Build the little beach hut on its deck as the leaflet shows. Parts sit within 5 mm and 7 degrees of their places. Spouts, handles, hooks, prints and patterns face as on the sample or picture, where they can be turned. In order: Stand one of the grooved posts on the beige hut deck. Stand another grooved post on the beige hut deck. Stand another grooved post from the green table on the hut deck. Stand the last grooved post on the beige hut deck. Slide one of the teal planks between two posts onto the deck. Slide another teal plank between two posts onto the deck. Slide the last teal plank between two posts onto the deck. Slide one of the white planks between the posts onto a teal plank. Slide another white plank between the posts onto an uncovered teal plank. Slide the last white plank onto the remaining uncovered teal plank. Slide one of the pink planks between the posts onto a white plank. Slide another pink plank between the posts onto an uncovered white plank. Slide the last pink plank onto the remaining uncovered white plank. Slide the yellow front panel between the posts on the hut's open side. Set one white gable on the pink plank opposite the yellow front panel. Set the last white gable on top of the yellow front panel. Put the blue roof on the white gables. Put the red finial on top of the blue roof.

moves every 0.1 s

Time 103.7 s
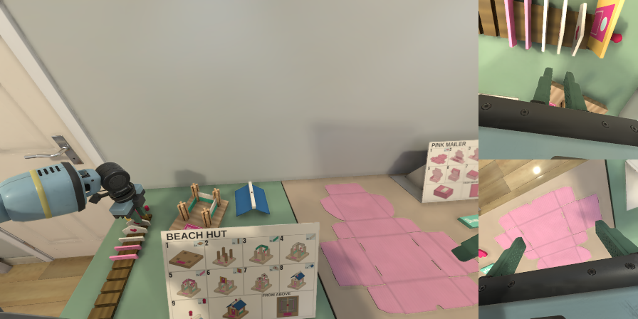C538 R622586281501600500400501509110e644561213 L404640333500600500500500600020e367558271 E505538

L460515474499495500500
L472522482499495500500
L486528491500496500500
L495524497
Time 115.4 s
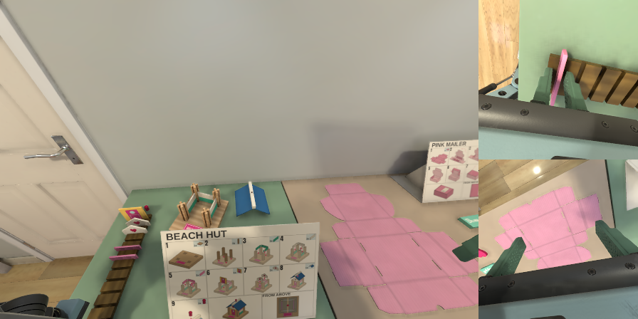C538 R622586281501600500400501509110e644560213 L397662260500600499493501600020e353552229 E505538

L500500501500500500480
hold
hold
hold
hold
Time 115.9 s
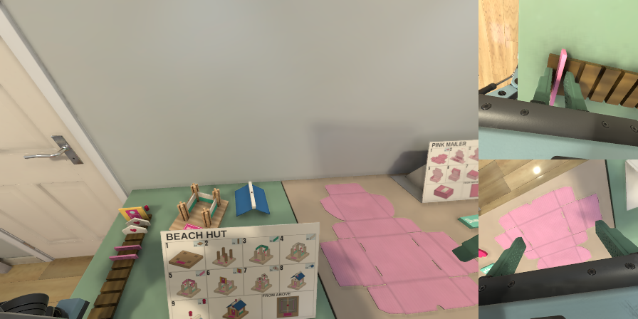C538 R622586281501600500400501509110e644560213 L397662260500600499493501600020e353552229 E505538

hold
hold
hold
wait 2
L500494499
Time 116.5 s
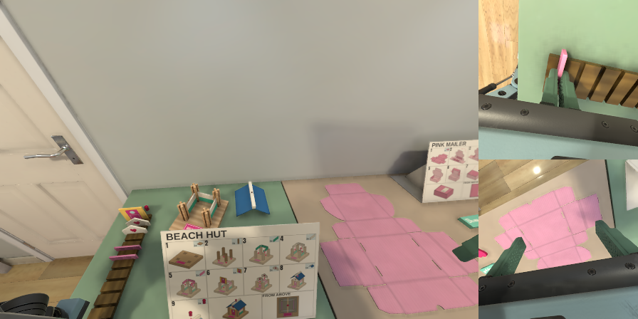C538 R622586281501600500400501509110e644560213 L397662260500600499493501600005e353552229 E505538

L500487499500499500500
L500476500500496500500
L501466502500493500500
L505462512500491500500
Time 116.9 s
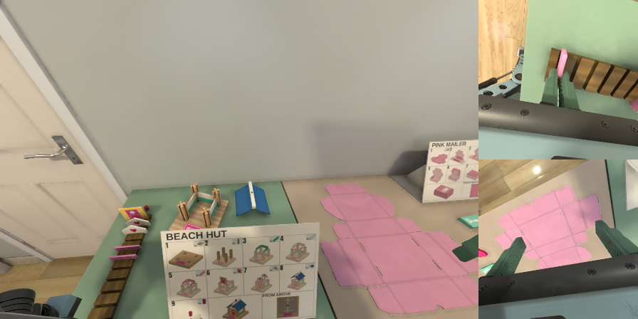C538 R622586281501600500400501509110e644560213 L397652260500600499487501599005e353547220 E505538

L511464524500489500500
L516474537500488500500
L520484545500488500500
L521489548500489500500
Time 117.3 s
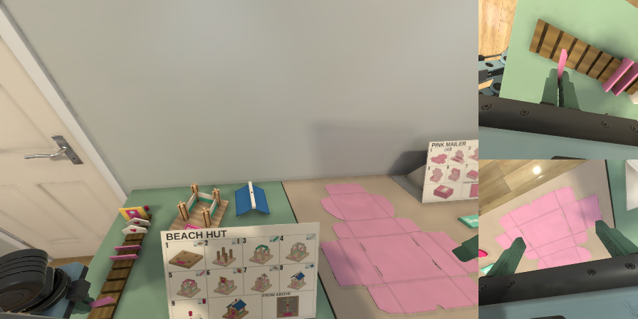C538 R622586281501600500400501509110e644560213 L403640274500600499470501595005e353550228 E505538

L522489549500489500500
L522489548500489500500
L521489547501490500500
L521489547501490499500e514504544
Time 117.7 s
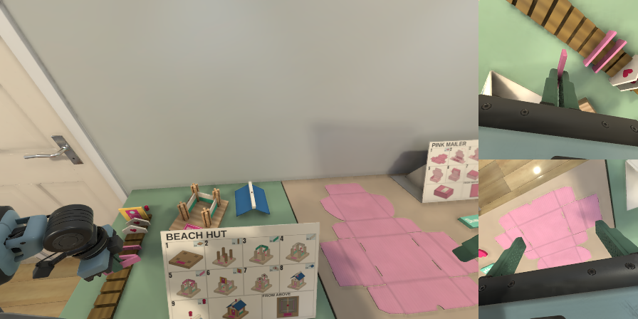C538 R622586281501600500400501509110e644560213 L413635296500600499455500589005e356555249 E505538

L521489548501489499500e517502544
L521488548501489500500e520501543
L521489546500489500500e522501541
L522488546500489500500e524500539
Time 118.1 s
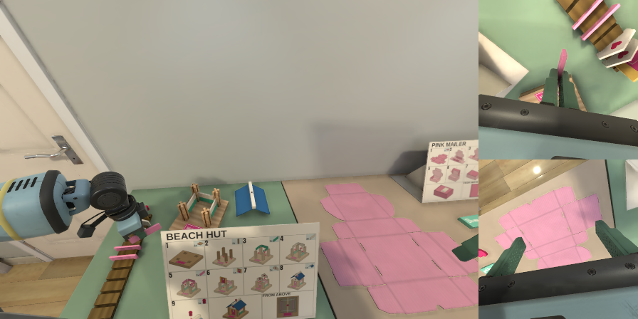C538 R622586281501600500400501509110e644560213 L422630317500600500441500580005e365556268 E505538

L525487544500489500500e526500538
L530484541501489500500e528497536
L533484536501489500500
L537481532501489500500
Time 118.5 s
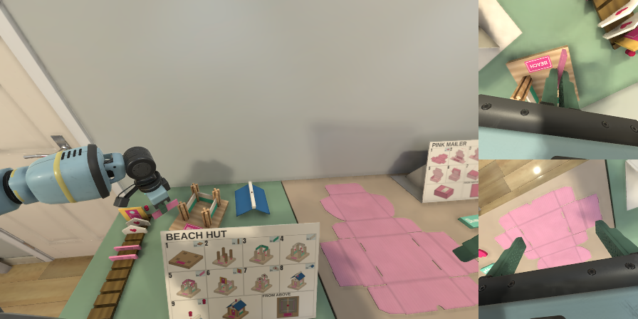C538 R622586281501600500400501509110e644560213 L435623335500600500428500569005e377555284 E505538

L540481527500488500500
L543479523500488500500
L544479519500489500500
L545481516500489500500e538491523
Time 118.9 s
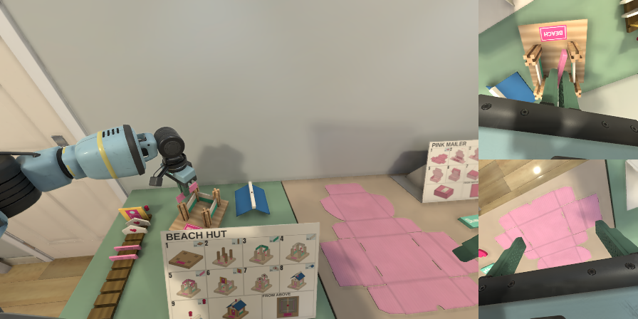C538 R622586281501600500400501509110e644560213 L453615345500600500417500555005e393553297 E505538

L545486515501488499500e538492520
L535508512501487500500
L523531508500486500500
L510542504500488500500
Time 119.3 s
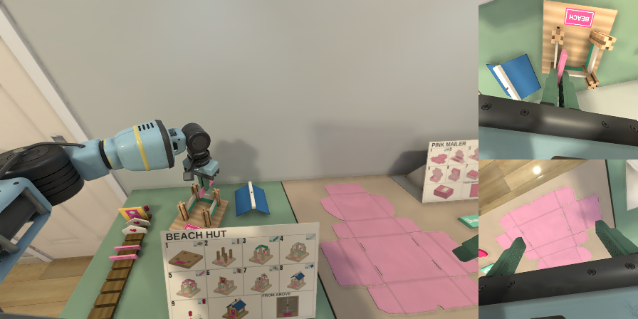C538 R622586281501600500400501509110e644560213 L469618351500600500407500537005e408554304 E505538

L502538502501492499500
L500527500500495499500
L500517499
L500507500
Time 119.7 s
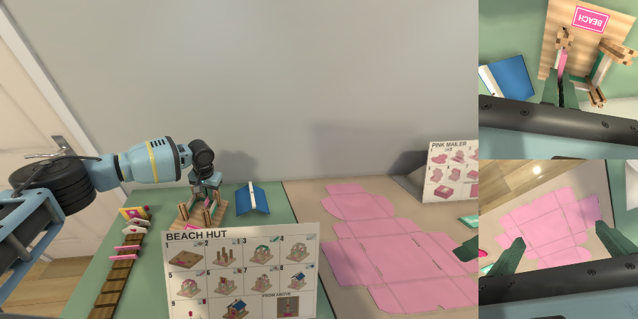C538 R622586281501600500400501509110e645560213 L470630351500600500404500529005e410561304 E505538

L500502500
L500500500
hold
hold
L500501500500499501500
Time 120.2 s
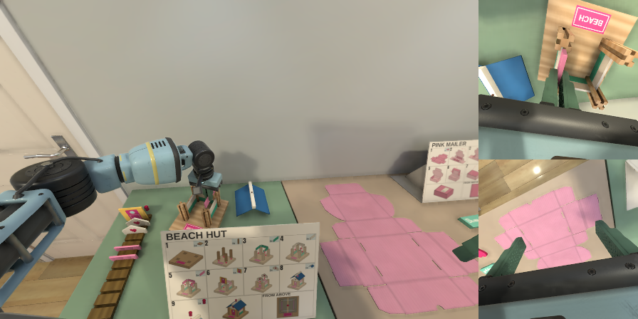C538 R622586281501600500400501509110e644560213 L470631351500600500404500529005e410561304 E505538

L500502500
L501503500
L500504500
L500505500
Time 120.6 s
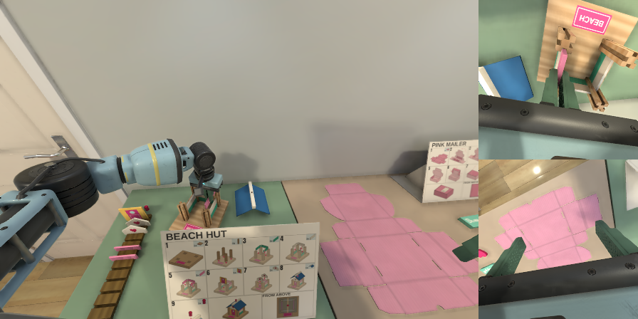C538 R622586281501600500400501509110e644560213 L470632351500600500404500528005e410562304 E505538

L500505500
L500505500
L500504500
hold
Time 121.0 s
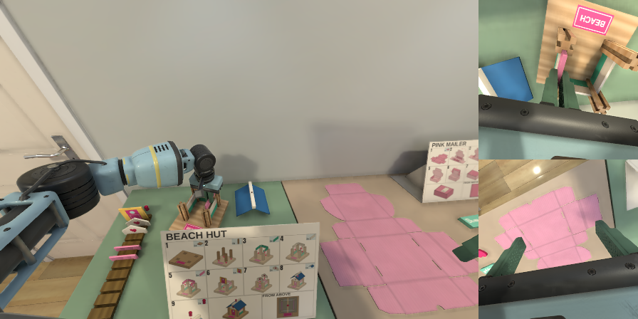C538 R622586281501600500400501509110e644560213 L470634351500600500404500528005e411563304 E505538

hold
hold
L500504500e502498501
L500509501
L500514501
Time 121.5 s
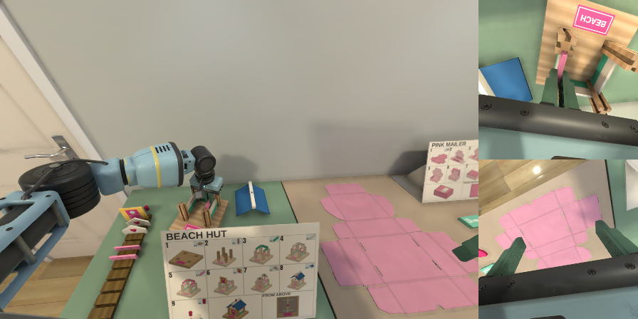C538 R622586281501600500400501509110e644560213 L470636351500600500404500528005e411563304 E505538

L500519500499501500500
L500517500
L500511500500500500515
hold
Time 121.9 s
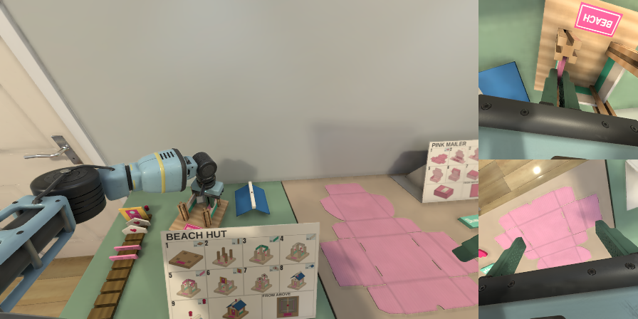C538 R622586281501600500400501509110e644560213 L470643351500600499404500529013e413567304 E505538

L500502500
hold
hold
hold
L500494500
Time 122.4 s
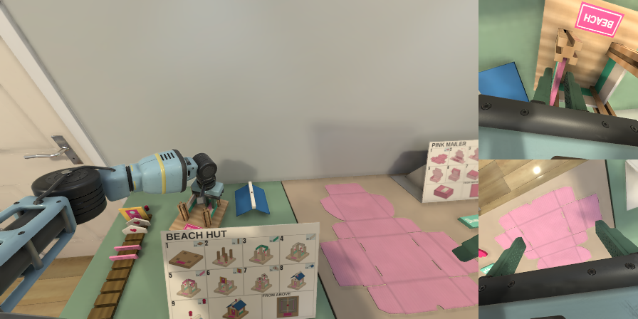C538 R622586281501600500400501509110e644560213 L470643351499600499404500529020e413567304 E505538

L499487500500501500500
L500475500500504500500
L499466499500509500500
L491465495500514499500e484480498
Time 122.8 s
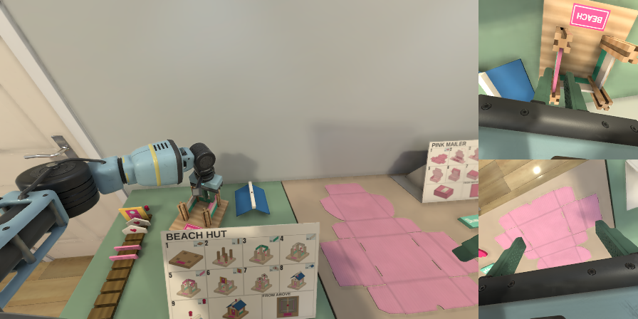C538 R622586281501600500400501509110e644560213 L469631351500600500408500538020e411562304 E505538

L480474488499516500500e474482493
L467489482500517500500
L458504477500517500500
L454510475500516500500
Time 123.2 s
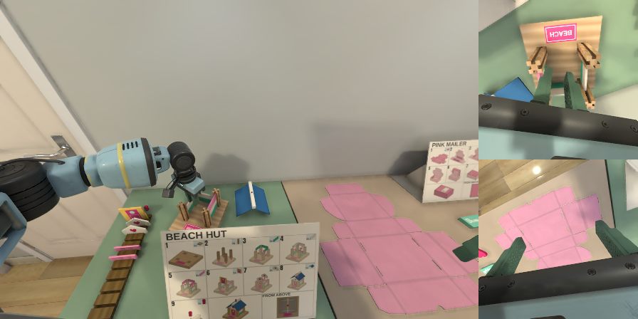C538 R622586281501600500400501509110e644561213 L454628342500600500420500560020e396558298 E505538

L454512475499516500500
L454512475499516500500
L455511475500516500500e464498469
L455511475500516500500e466496467
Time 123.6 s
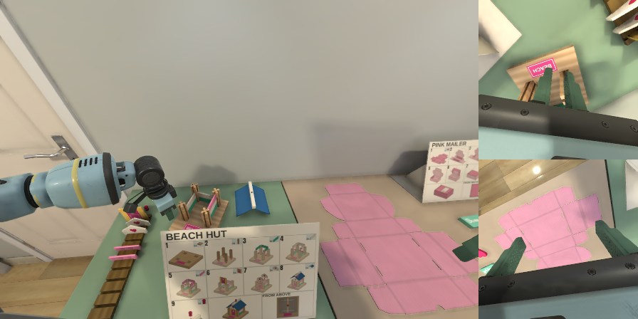C538 R622586281501600500400501509110e644561213 L434633331500600500437500578020e378558285 E505538

L454511475500516500500e469496466
L454512474500516500500
L455511475500516500500
L455511475500516500500
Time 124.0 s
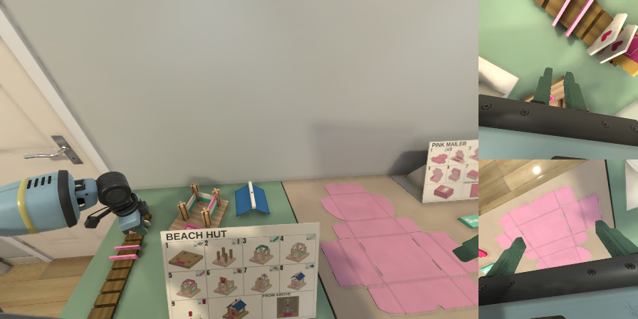C538 R622586281501600500400501509110e644561213 L414638320500600500458501591020e365557269 E505538

L455511475500516500500
L455512476500516500500
L457514477500516500500
L470521483500515500500
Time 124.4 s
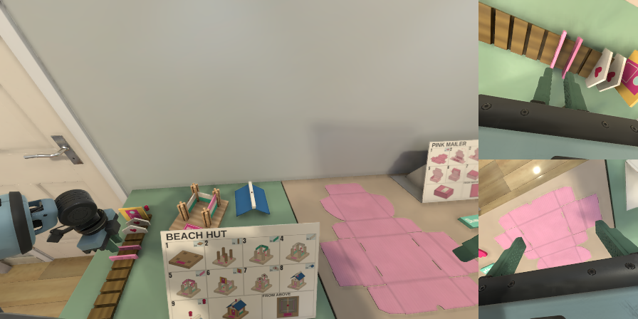C538 R622586281501600500400501509110e645561213 L395644310501600500481500598020e357556252 E505538

L484528492500513500500
L494525497500508501500
L499516500500504501500
L500507500
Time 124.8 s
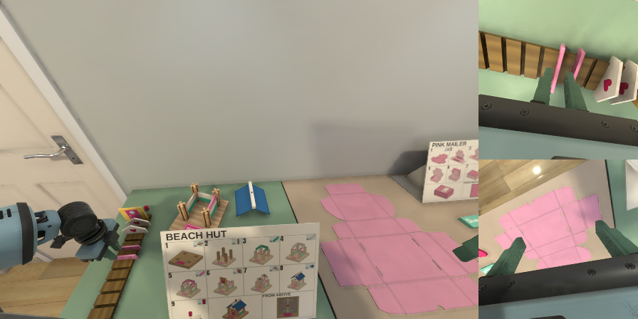C538 R622586281501600500400501509110e644560213 L392653308500600499492501600020e357558252 E505538

hold
L500500500
hold
hold
L501504501
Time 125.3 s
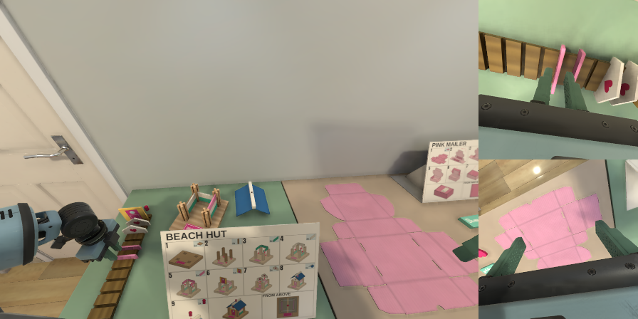C538 R622586281501600500400501509110e644560213 L392653308500600499492501600020e358558252 E505538

L501508501
L500515501
L500519500500500499500
L500516500
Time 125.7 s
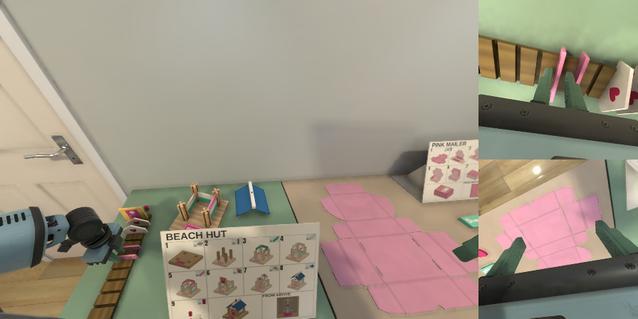C538 R622586281501600500400501509110e644560213 L392660308501600499492501600020e359560255 E505538

L500510500e503501507
L500505500
hold
hold
L500500500500500500480
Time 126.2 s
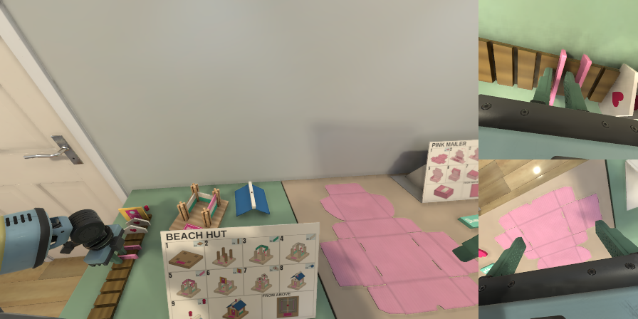C538 R622586281501600500400501509110e644560213 L392662309501600499492501600020e359560257 E505538

hold
hold
hold
hold
hold
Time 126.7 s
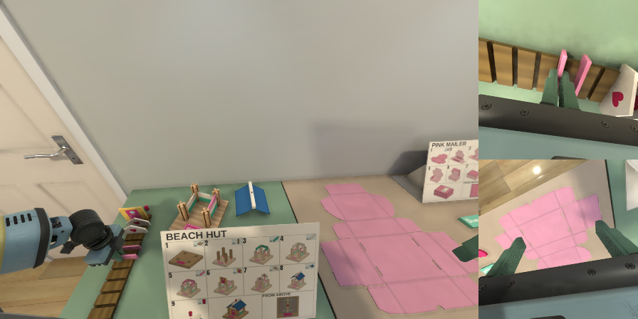C538 R622586281501600500400501509110e644560213 L392662309501600499492501600005e359560257 E505538

L500494500
L500486500
L500474500500501500500
L501462501500503500500
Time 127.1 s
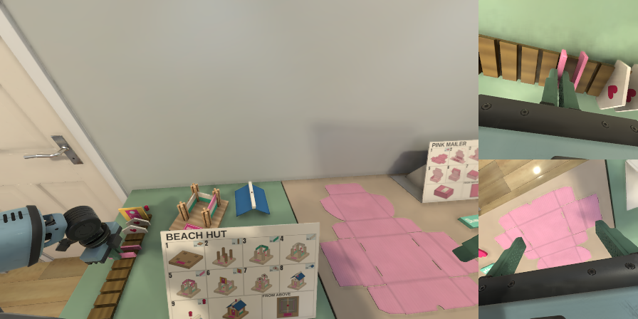C538 R622586281501600500400501509110e644560213 L393656309501600500493500600005e358558254 E505538

L505454504500505500500
L511452509500505500500
L523463520499505500500
L533476530499506500500
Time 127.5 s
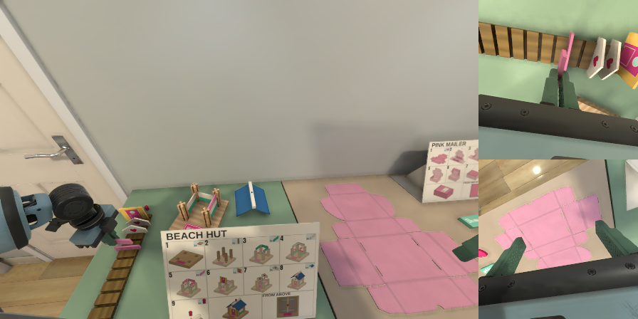C538 R622586281501600500400501509110e645560213 L398637314501600500500500600005e358555253 E505538

L539485536500506500500
L540489538500505500500e523500545
L540490537500505500500e527497546
L541490537501505500500e529500542
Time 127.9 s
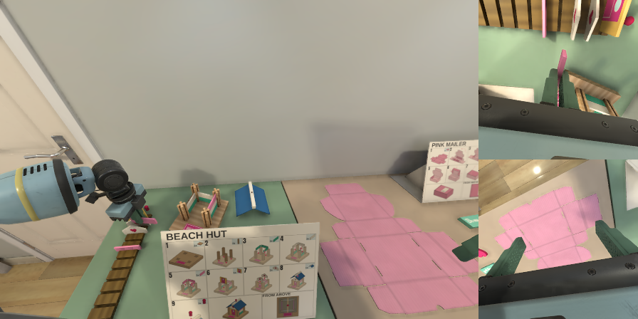C538 R622586281501600500400501509110e645560213 L415631330501600499509501600005e367555273 E505538

L540491536500504500500e532502540
L540490537500504500500
L540491537501505500500
L540491536501505500500
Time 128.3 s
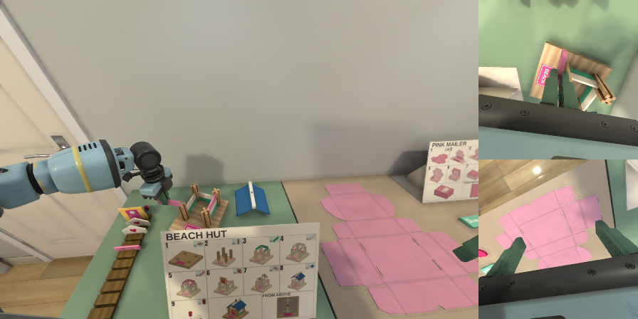C538 R622586281501600500400501509110e644560213 L433627346501600499516501599005e382555289 E505538

L540491537500505500500
L540490537500505500500
L540490537501505500500e551496526
L538493535501505500500
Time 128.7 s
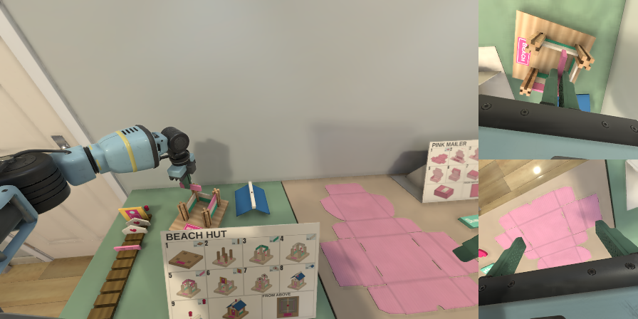C538 R622586281501600500400501509110e645560213 L451623362501600498524501597005e404555302 E505538

L529507527501505500500
L517522516501504500500
L506523508501503500500
L500516503
